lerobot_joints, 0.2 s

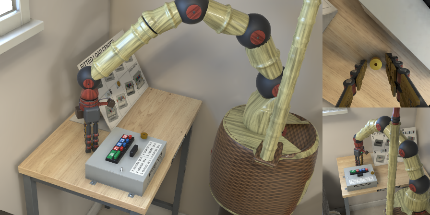R joints -31 32 29 75 0 44 -20, 594 343 26, 0 0 -100, -78 63 0, 42. Torso joints 266. Camera -97 1357 975, 32 -78 -53, -90 -43 10
{"j1.pos": -31.3, "j2.pos": 32.5, "j3.pos": 28.9, "j4.pos": 74.6, "j5.pos": -0.1, "j6.pos": 44.0, "j7.pos": -19.8, "grip.pos": 32, "t1.pos": 265.7}

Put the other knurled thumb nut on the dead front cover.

{"j1.pos": -31.1, "j2.pos": 32.6, "j3.pos": 29.0, "j4.pos": 74.5, "j5.pos": 0.3, "j6.pos": 43.8, "j7.pos": -20.2, "grip.pos": 32, "t1.pos": 265.7}
